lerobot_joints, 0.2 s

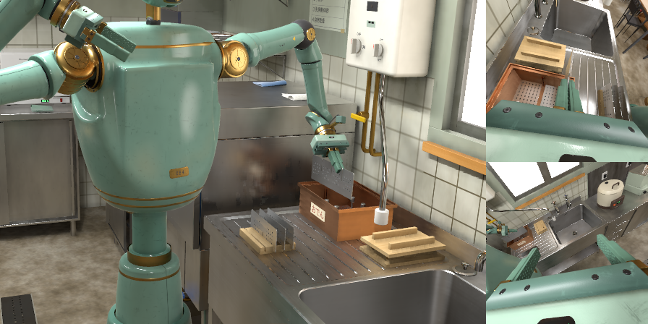R joints 36 75 18 132 -89 92 -22, 313 -254 1518, 51 70 -51, 79 -61 -4, 110. L joints 10 108 -94 95 -105 -63 35, 187 581 1109, 74 -28 -61, -33 -94 3, 1. Torso joints 565. Base. Camera 1472 -931 1656, -73 63 -26, 64 76 4
{"right_j1.pos": 35.7, "right_j2.pos": 75.1, "right_j3.pos": 17.6, "right_j4.pos": 131.6, "right_j5.pos": -89.0, "right_j6.pos": 92.0, "right_j7.pos": -21.6, "right_grip.pos": 100, "left_j1.pos": 9.5, "left_j2.pos": 107.5, "left_j3.pos": -94.3, "left_j4.pos": 95.1, "left_j5.pos": -105.1, "left_j6.pos": -62.9, "left_j7.pos": 35.2, "left_grip.pos": 1, "t1.pos": 564.7, "forward.pos": 0.0, "left.pos": 0.0, "turn_left.pos": 0.0}

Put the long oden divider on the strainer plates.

{"right_j1.pos": 35.5, "right_j2.pos": 75.1, "right_j3.pos": 17.8, "right_j4.pos": 131.6, "right_j5.pos": -89.1, "right_j6.pos": 92.2, "right_j7.pos": -21.7, "right_grip.pos": 100, "left_j1.pos": 9.0, "left_j2.pos": 103.2, "left_j3.pos": -93.4, "left_j4.pos": 82.0, "left_j5.pos": -107.5, "left_j6.pos": -68.6, "left_j7.pos": 45.8, "left_grip.pos": 0, "t1.pos": 564.7, "forward.pos": 0.0, "left.pos": 0.2, "turn_left.pos": 0.0}
